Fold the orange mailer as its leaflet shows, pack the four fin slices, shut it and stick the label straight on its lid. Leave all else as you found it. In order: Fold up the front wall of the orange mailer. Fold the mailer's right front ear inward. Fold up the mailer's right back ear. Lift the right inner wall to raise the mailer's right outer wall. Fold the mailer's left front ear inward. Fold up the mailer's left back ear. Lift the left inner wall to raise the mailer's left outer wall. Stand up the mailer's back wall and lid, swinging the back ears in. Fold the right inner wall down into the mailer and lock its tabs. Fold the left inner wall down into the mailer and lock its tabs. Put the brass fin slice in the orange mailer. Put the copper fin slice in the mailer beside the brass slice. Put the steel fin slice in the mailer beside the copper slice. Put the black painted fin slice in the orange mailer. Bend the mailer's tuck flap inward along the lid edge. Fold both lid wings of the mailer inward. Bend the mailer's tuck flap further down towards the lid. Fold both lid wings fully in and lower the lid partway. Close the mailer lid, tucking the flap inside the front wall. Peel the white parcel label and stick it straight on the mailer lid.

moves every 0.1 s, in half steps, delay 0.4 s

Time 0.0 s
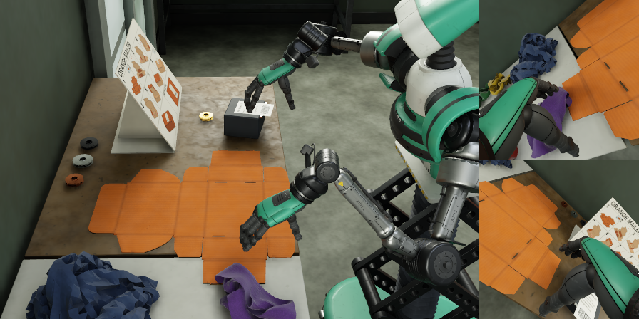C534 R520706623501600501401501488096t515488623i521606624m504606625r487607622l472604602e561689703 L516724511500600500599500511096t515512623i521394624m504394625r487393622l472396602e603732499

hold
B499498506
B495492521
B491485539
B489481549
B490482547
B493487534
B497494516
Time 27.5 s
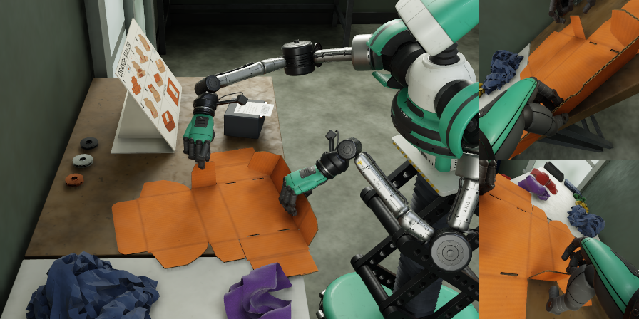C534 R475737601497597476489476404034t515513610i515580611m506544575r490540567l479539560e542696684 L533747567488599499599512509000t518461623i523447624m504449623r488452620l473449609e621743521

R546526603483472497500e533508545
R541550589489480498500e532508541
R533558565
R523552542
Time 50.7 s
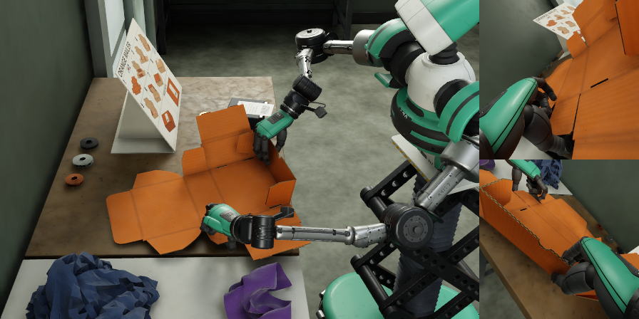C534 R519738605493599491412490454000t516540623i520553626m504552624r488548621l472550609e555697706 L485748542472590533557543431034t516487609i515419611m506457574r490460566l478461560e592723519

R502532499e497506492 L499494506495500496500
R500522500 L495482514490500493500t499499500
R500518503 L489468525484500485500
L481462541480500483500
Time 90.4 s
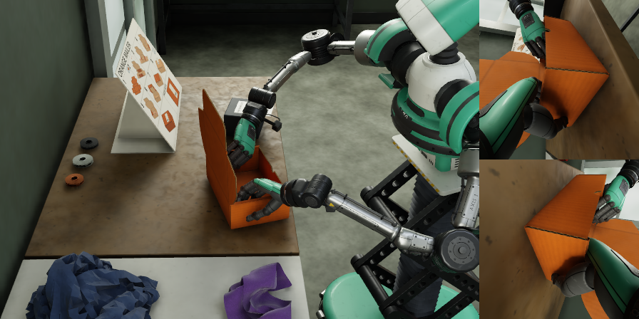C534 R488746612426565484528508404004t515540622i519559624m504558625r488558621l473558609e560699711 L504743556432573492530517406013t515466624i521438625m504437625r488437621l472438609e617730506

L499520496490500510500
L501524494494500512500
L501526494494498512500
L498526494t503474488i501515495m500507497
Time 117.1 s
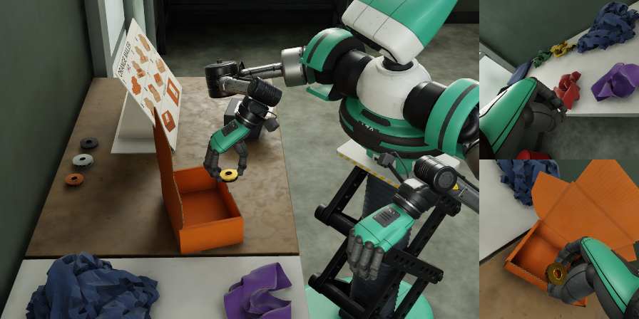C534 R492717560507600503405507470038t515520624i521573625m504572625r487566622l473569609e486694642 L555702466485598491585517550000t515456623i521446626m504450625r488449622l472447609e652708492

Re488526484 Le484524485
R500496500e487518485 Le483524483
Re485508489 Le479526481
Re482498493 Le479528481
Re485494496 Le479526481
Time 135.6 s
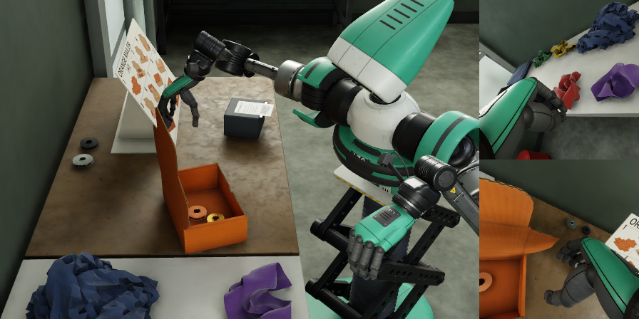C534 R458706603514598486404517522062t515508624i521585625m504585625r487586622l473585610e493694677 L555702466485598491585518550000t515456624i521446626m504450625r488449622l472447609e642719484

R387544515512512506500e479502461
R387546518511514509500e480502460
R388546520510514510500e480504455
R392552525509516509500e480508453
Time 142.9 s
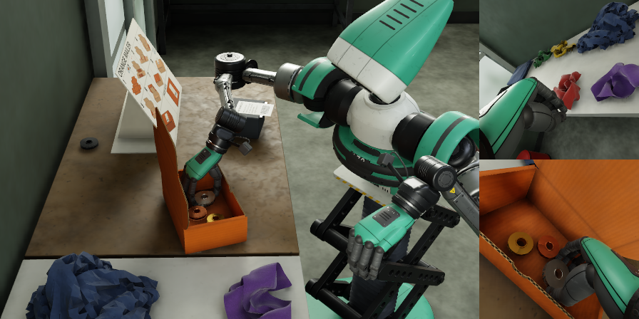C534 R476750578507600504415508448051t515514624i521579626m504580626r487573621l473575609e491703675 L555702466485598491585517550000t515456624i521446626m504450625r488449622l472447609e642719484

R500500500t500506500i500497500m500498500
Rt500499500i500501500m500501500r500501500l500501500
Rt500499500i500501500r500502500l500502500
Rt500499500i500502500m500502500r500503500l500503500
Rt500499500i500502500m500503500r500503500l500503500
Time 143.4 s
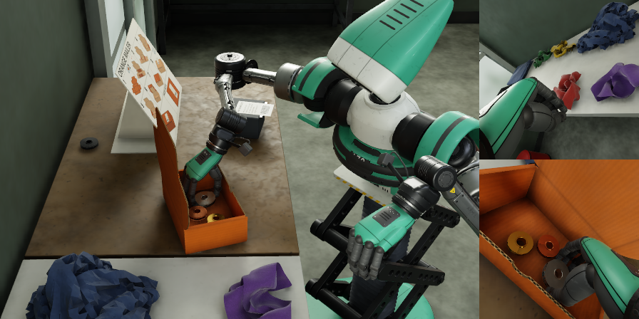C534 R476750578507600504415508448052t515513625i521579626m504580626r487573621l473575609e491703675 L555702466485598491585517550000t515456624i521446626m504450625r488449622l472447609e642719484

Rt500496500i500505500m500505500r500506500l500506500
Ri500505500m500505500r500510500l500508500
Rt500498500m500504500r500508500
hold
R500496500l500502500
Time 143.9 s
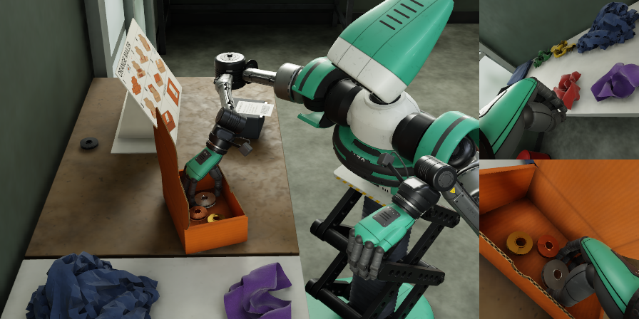C534 R476750578507600504415508448056t515511625i521582626m504583625r487576621l473578609e491703675 L555702466485598491585517550000t515456624i521446626m504450625r488449622l472447609e642719484

R500472500
R500442500i500499500m500499500l500502500e496482495
R500412500500502500500m500498500l500501500e493478490
R499394506500506497500e492474486
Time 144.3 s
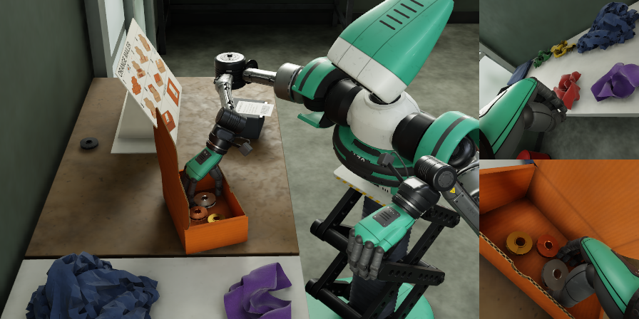C534 R476750578507600504415508448064t515508625i521586626m504587625r487585621l473586609e491703675 L555702466485598491585517550000t515456624i521446626m504450625r488449622l472447609e642719484

R492398523502520489500m500498500
R482414543500536480500
R475442558502548472500
R471464566501554467500
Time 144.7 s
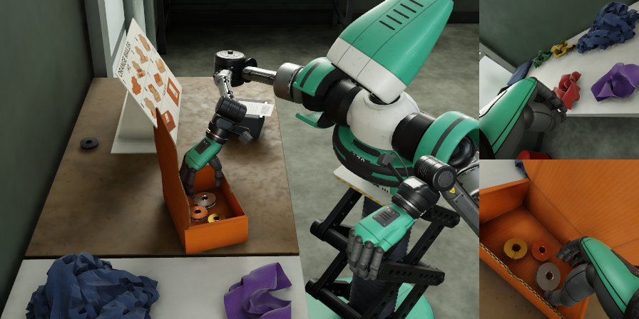C534 R476739578507600504414508449064t515508625i521586626m504587625r487585621l473588609e490700674 L555702466485598491585517550000t515456624i521446626m504450625r488449622l472447609e642720484

R468476568501556467500
R462480570502556469500
R439488569504552475500
R414498563503548483500 Li500502499
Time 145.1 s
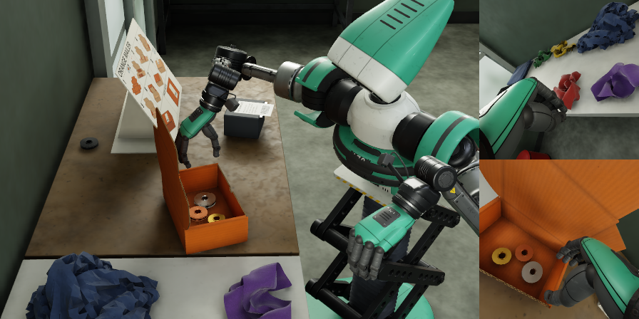C534 R474721585520598501407520470063t515508625i521586626m504585625r487585621l473588609e490696674 L555702466485598491585517550000t515456624i521446626m504450625r488449622l472447609e642719484

R395510550502536493500
R386518537504524502500
R384524528506518508500
R384526525507518510500
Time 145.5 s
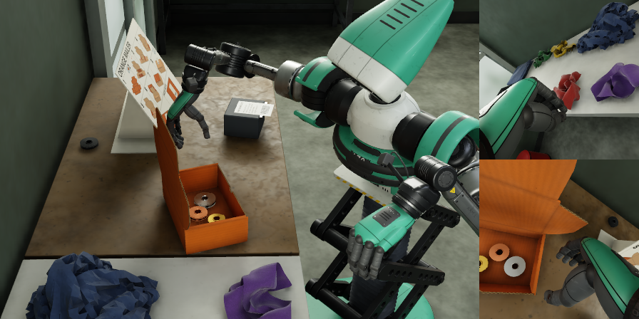C534 R465716600539591489409540508062t515508625i521586626m504585625r487585621l473588609e493696678 L555702466485598491585518550000t515456624i521446626m504450625r488449622l472447609e642719484

R386526527507522512500e481498467
R387524528506528515500
R400524529509540523500
R418524527513550528500
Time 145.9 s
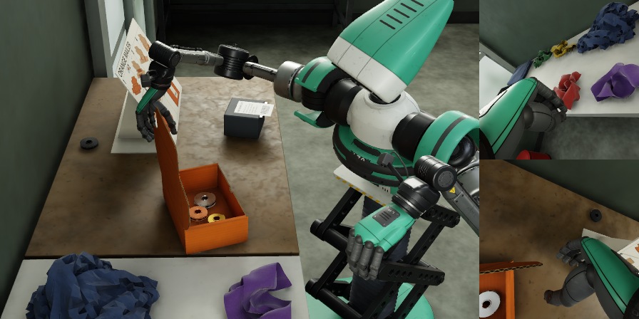C534 R442719609538591482413542528062t515508625i521586626m504585625r487585621l473588609e491697675 L555702466485598491585517550000t515456623i522446626m504450625r488449622l472447609e642719484

R439522525514556529500
R452520523514558529500 Li499503499
R459518518514558529500
R459518518513558528500
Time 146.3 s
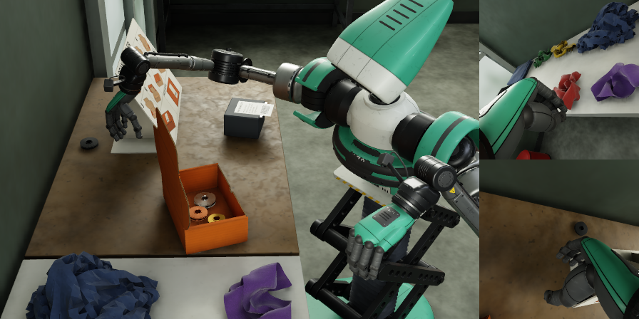C534 R419725615525595480418532548062t515508625i521586626m504585625r487585621l473588609e487697668 L555702466485598491585517550000t515456623i522446626m504450625r488449622l472447609e642720484

R459520518513558528500 Li500503499
R460520520513558528500
R458524528512556526500e487504445
R454526539511550525500e489502444
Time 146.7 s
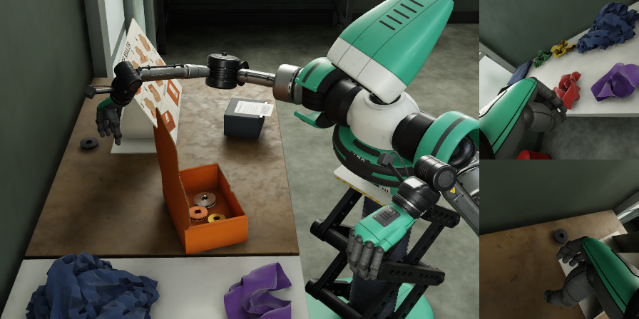C534 R407729621499599485441511580062t515508625i521586626m504585625r487585621l473588609e485698663 L555702466485598491585518550000t515456623i521446626m504450625r488449622l472447609e642719484

R455528550509536519500
R458530558505522511500
R463530564505510506500
R464528563502504503500
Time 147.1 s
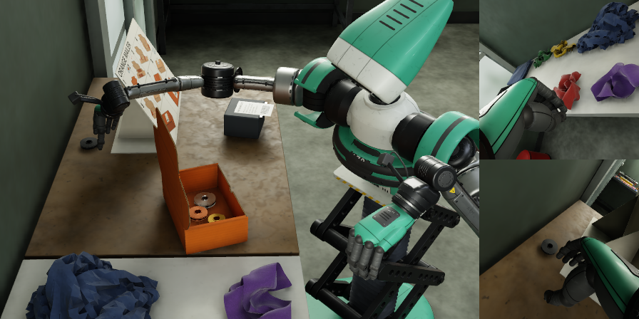C534 R397734626476597500479495598062t515508625i521586626m504585625r487585621l473588609e482700652 L555702466485598491585517550000t515456623i522446626m504450625r488449622l472447609e642719484

R469526560501502502500
R475520548
R486510528501500502500
hold
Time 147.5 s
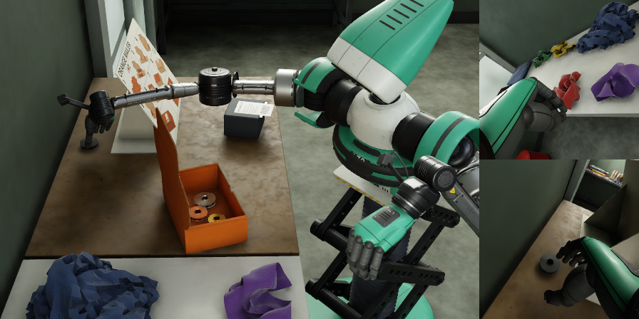C534 R388740639468594510498489599062t515508625i521586626m504585625r487585621l473588609e481702645 L555702466485598491585517550000t515456623i522446626m504450625r488449622l472447609e642719484

R500500500
hold
R500502500t500496500i500503500m500504500r500504500l500502500
R502512499t500495500i500505500m500505500r500505500l500504499
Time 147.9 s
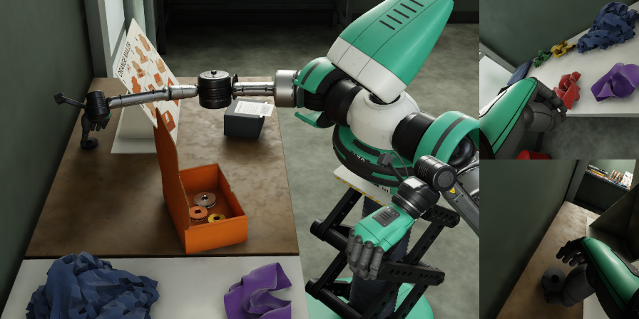C534 R383744649468594511500488599062t515508625i521586626m504585625r487585621l473588609e481703643 L555702466485598491585517550000t515456623i522446626m504450625r488449622l472447609e642719484

R503526500
R503532500
R501528502
R500516500
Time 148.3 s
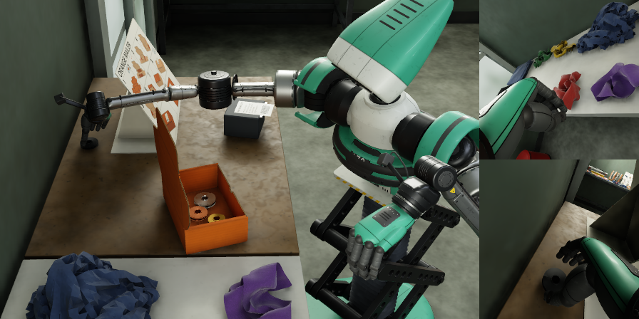C534 R383744649467594512500488599066t515506625i521587626m504587625r487588621l472590609e481703643 L555702466485598491585517550000t515456623i522446626m504450625r488449622l472447609e642719484

R500510500
hold
Lt501497500i499504499
R498508501t499502500i500499500m500497500r500497500l499498500
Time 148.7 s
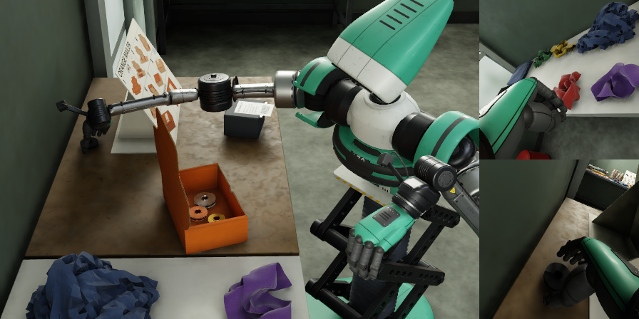C534 R383750649467594511500488599072t515503625i521590626m504590625r487590621l473590609e481705644 L555702466485598491585518550000t515456623i522446626m504450625r488449622l472447609e642719484

R498504501t499507500i500493500m500492500r500491500l499493500
R498500501t499511500i500489500m500488500r500488500l499490500 Lt500498499i500503499
R498498501t499511500i500490500m500488500r500488500
Rt499510500i500489500m500488500r500489500l500492499
Rt500505500i500493500m500498500r500495500l500496500
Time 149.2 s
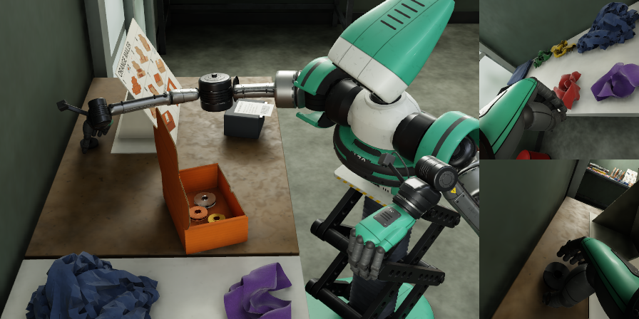C534 R383750649467594510499489599071t516504625i521590626m504589625r487590621l473588609e481705644 L555702466485598491585518550000t515456624i521446626m504450625r488449622l472447609e642719484

Rt500506499i500498499m500499499l500498500
Rt501515498i499497499m500497498
R501496502t501520497i499493499m501493498
R501480502t501518497i500493499m501491498
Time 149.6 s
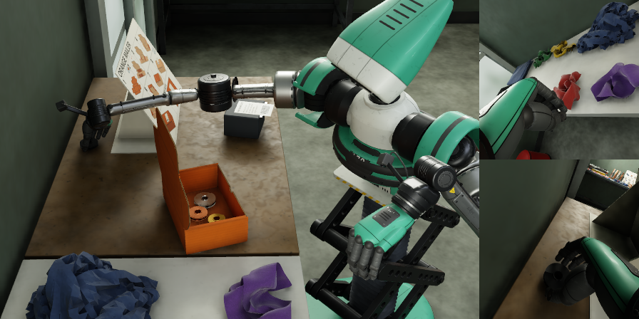C534 R383750649467594511499488599050t515513625i521578626m504577626r487575621l472577609e481705643 L555702466485598491585517550000t515456624i521446626m504450625r488449622l472447609e642719484

R503464498t500520496i500490498m501485497r500496500l500496500
R515458477498498501500m500484497r500495500l500495500
R531462455497496500500e504486532
R543470444497496500500t500521496e502488530
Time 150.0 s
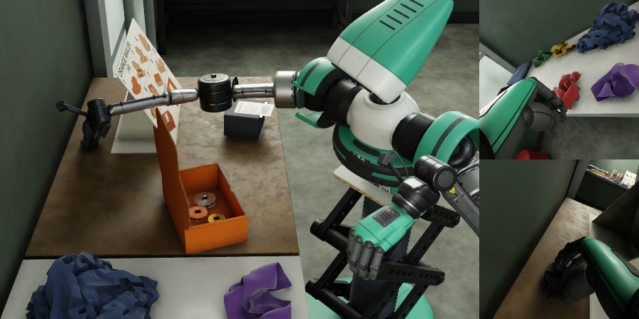C534 R383749649467594512499488599045t516517624i521573625m504580626r487573621l472575609e481705644 L555702466485598491585517550000t515456624i521446626m504450625r488449622l472447609e642719484

R545476440498494497500
R547478439496488495500
R547478443496480491500
R548476450493466483500
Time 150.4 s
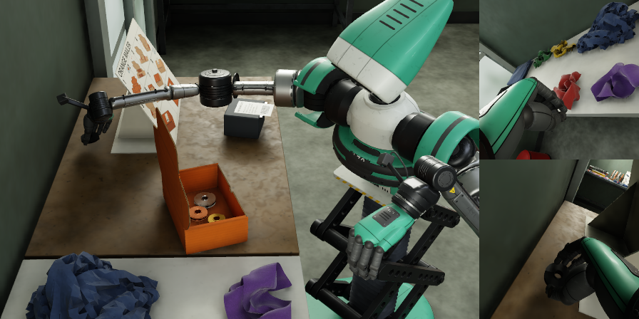C534 R386742644467594510498489599043t516517624i521571625m503579626r487571622l472571609e481703648 L555702466485598491585517550000t515456624i521446626m504450625r488449622l472447609e642719484

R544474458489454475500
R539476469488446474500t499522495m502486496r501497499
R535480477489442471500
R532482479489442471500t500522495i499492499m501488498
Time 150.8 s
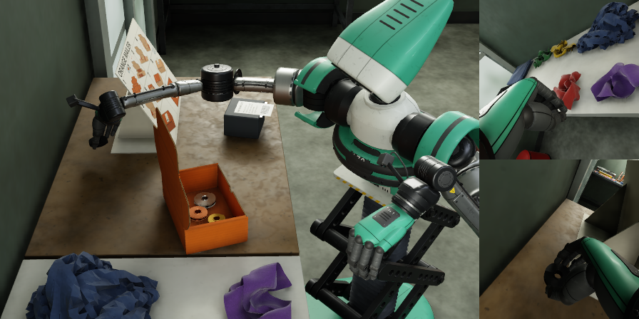C534 R396737631469595505489491599043t516517625i521571625m503578626r487570622l472570609e482702653 L555702465485598491585517550000t515456624i521446626m504450625r488449622l472447609e642719484

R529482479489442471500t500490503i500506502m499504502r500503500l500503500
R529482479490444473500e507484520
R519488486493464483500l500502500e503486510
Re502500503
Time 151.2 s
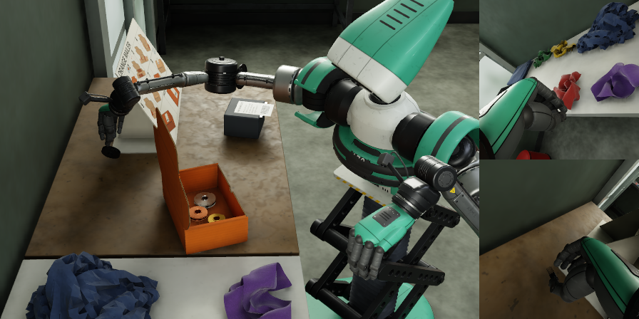C534 R405733623488599490454503588017t515534621i521565623m505566623r488568621l472570609e485700662 L555702466485598491585517550000t515456624i521446626m504450625r488449622l472447609e642719484

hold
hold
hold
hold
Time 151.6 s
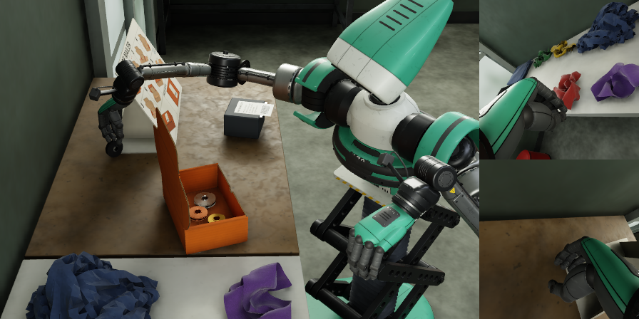C534 R411730619511598483427520566030t515525624i521570625m504570625r488571621l472573609e486698666 L555702466485598491585517550000t515456624i521446626m504450625r488449622l472447609e642720484

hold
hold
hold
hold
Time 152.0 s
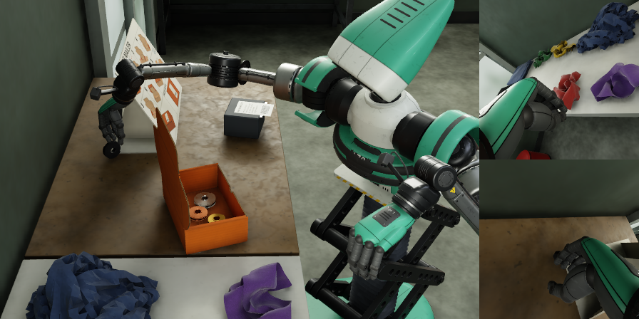C534 R411730619511598482427520565032t515524624i521570625m504570625r488571621l472573609e486698666 L555702466485598491585517550000t515456624i521446626m504450625r488449622l472447609e643719484

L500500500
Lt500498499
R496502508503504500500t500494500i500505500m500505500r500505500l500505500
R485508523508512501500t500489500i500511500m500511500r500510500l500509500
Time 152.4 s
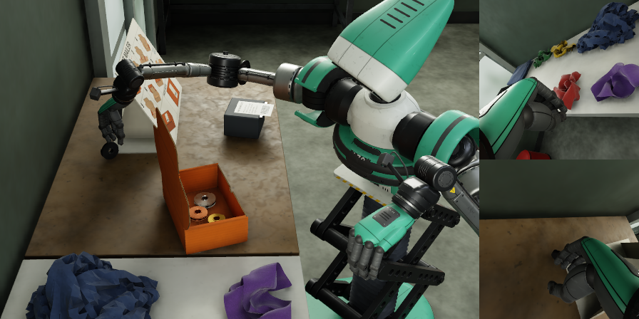C534 R411730619511598482427520565032t515524624i521570625m504570625r488571621l472573609e486698666 L555702466485598491585517550000t515456624i521446626m504450625r488449622l472447609e642719484

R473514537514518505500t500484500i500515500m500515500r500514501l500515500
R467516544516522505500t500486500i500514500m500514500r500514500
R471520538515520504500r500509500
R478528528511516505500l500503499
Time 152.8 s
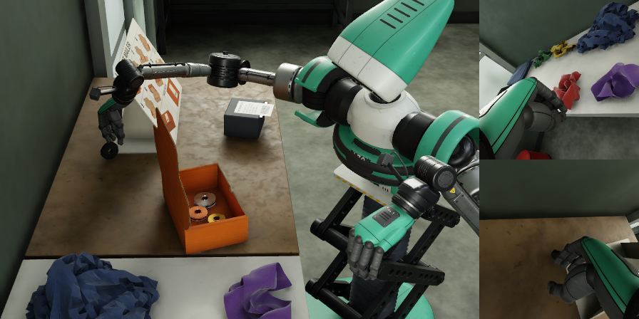C534 R411730619511598483428520566034t515523624i521572625m504572625r488572621l472574609e486698665 L555702466485598491585517550000t515456624i521446626m504450625r488449622l472447609e642719484

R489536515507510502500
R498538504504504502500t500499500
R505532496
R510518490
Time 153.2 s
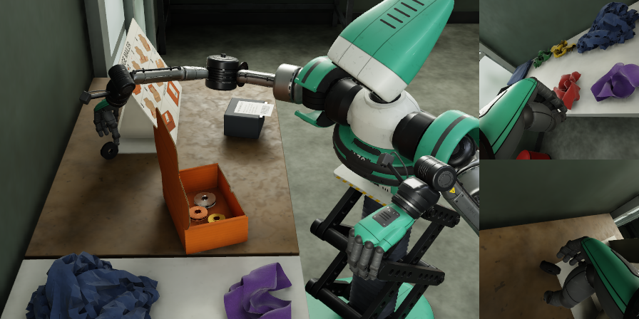C534 R405733628507599492437511577068t515506624i521588625m504588625r487589622l472589609e485699662 L555702466485598491585517550000t515456624i521446626m504450625r488449622l472447609e643719484

R513506483
R514502482
R514500482
R514500482
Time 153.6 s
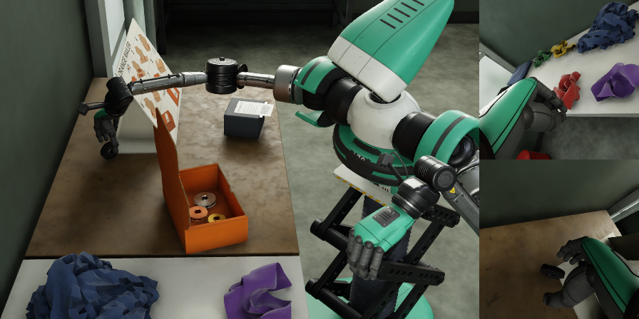C534 R404741630505600495441507580070t515504624i521589625m504589625r487590622l472590609e485701662 L555702466485598491585517550000t515456624i521446626m504450625r488449622l472447609e643719484

R515498479
R516498478
R514496482500496500500
R511490487501490502500
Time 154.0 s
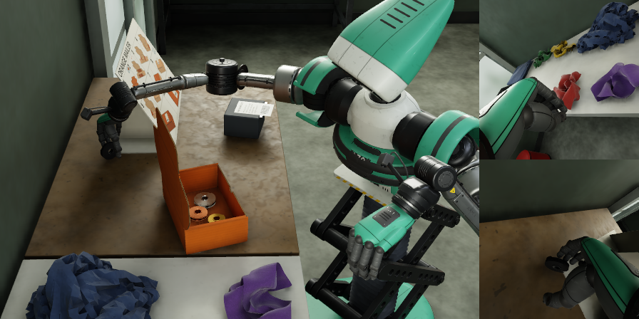C534 R407742626505600495441507580071t515504624i521589625m504589625r487590622l472590609e485702662 L555702466485598491585517550000t515456624i521446626m504450625r488449622l472447609e642719484

R506482495505484504500
R501476502508476507500
R496478505508476507500
hold
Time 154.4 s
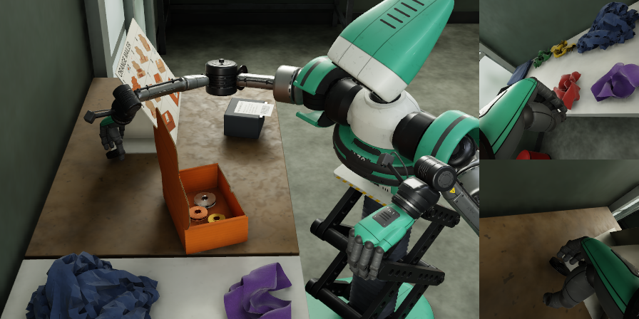C534 R410742622505600495440507580071t515504624i521589625m504589625r487590622l472590609e485702661 L555702466485598491585517550000t515456624i521446626m504450625r488449622l472447609e642719484

hold
hold
hold
R495520506500488500500t500499500i500501500m500501500r500501500l500502499
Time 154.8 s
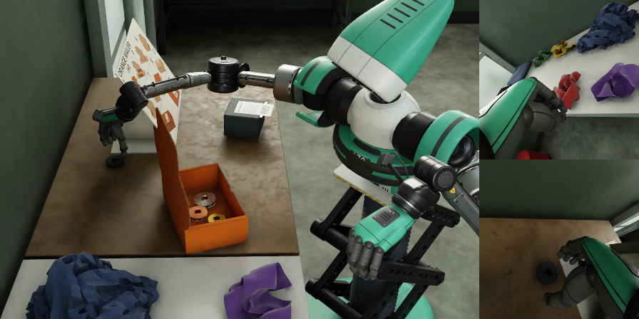C534 R410738622501600500429501570071t515504624i521589625m504589625r487590622l472590609e486701665 L555702466485598491585517550000t515456624i521446626m504450625r488449622l472447609e642719484

R489542513500478500500e511500525
R489550513500480500500
R493544508498486501500
R497542502
R498534501500498500500
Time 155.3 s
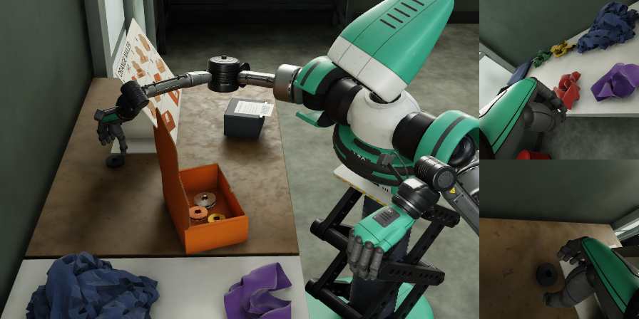C534 R409739622501600501425500567071t515504624i521590625m504590625r487590622l473590609e487701666 L555702465485598491585517550000t515456624i521446626m504450625r488449622l472447609e643719484

R500520500
hold
Rm501500501
hold
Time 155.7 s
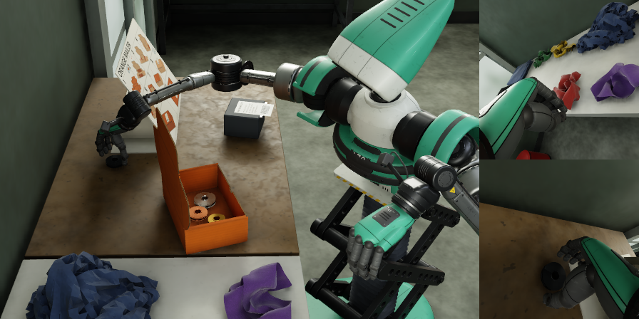C534 R408749624501600501419500558072t515503624i521590625m503590625r487591622l473589609e488702669 L555702466485598491585517550000t515456624i521446626m504450625r488449622l472447609e643719485

Rt500503500i500497500m500497501r500497500l499499500
R500500500t500509500i500492500m500492500r500492500l499494500
R500498500t500513500i500488500m500488500r500488500l499491500
Rt500512500i500488500m500488500r500488500
Rt500511500i500488500m500488500r500488500l500492499
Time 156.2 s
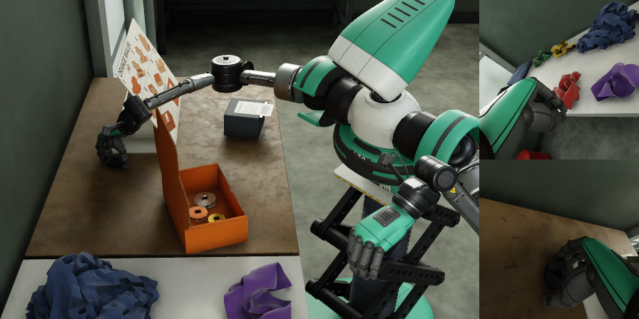C534 R408751624501600501419500558072t515503624i521590625m504590625r487591622l473589609e488703669 L555702466485598491585518550000t515456624i521446626m504450625r488449622l472447609e643719485

Rt500501500i500499500m500499500r500496500l500498499
Rt501510499i500497499m500499499
Rt501520497i500493499m500498499
R500496500t501521496i500491498m500496498
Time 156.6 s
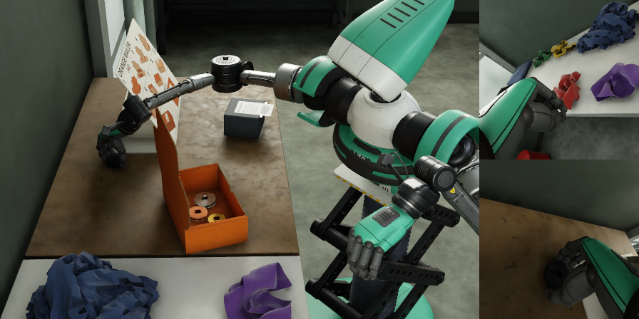C534 R407751624501600501419500558050t515515624i521579625m504580625r487579622l473579610e488703669 L555702466485598491585517550000t515456624i521446626m504450625r488449622l472447609e643719485

R500480500t501521496i499487498m500491499r500499500l500499500
R500458500i499485498m500490498r500496500l500496500
R506438498499498498500
R514424492499492496500i500486498r500498500
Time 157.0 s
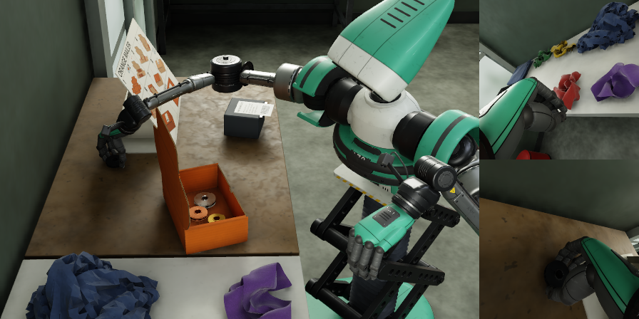C534 R408751624501600501419500558047t515517624i521578625m504579625r487575622l473577609e488703669 L555702466485598491585517550000t515456624i521446626m504450625r488449622l472447609e643719484

R533418478499482491500t501521495m501491498r500497499
R553416464497472485500
R570416456494468482500
R579418455494468482500
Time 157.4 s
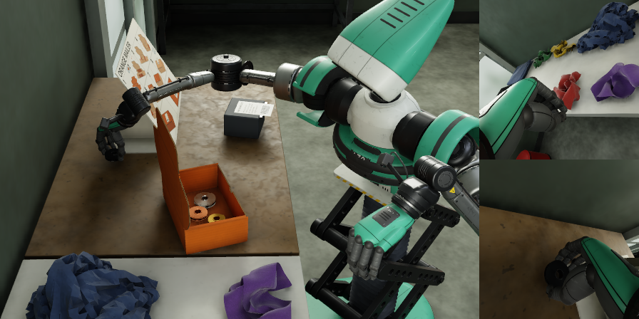C534 R408744624501600500418501558046t515517624i521577626m503579625r487572622l473574609e488702669 L555702466485598491585517550000t515456624i521446626m504450625r488449622l472447609e643719484

R586424459489474485500e504480509
R594432463486478488500e509480516
R605442470481486491500
R610448474478490494500
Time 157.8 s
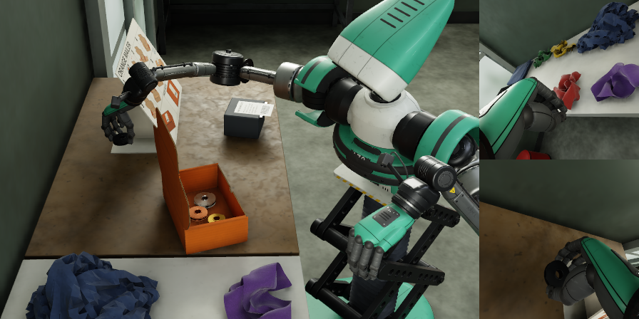C534 R418726617510599499410510543046t515517624i522577626m504579625r487571621l473573609e488698670 L555702466485598491585517550000t515456624i521446626m504450625r488449622l472447609e643719484

R613456475479492495500
R611458469479492495500
R605472450483488500500
R595488430488482504500
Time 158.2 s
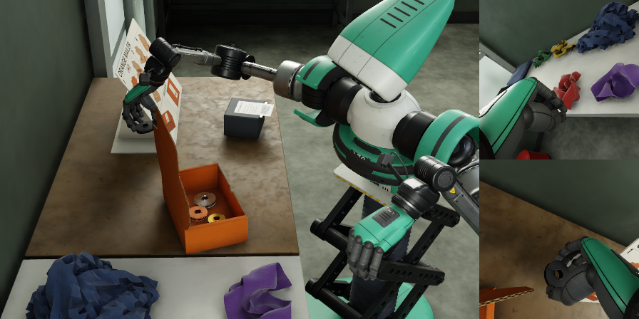C534 R438712608519598491406520527046t515517624i522577626m504579625r487571621l473573609e490694673 L555702465485598491585518550000t515456624i521446626m504450625r488449622l472447609e643719485

R575510410497476510500
R554528394505472514500e462496428
R541540386510470517500
R535544385511470519500
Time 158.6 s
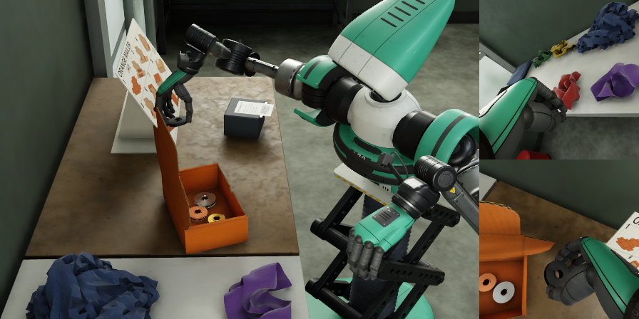C534 R460704600520596479404524517046t515517624i522577626m504579625r487571621l473573609e493693678 L555702466485598491585517550000t515456624i521446626m504450625r488449622l472447609e643719485

R536546387511468519500
R536546390511468519500
R534546391510470520500e486506403
R529548397509472519500e495502409
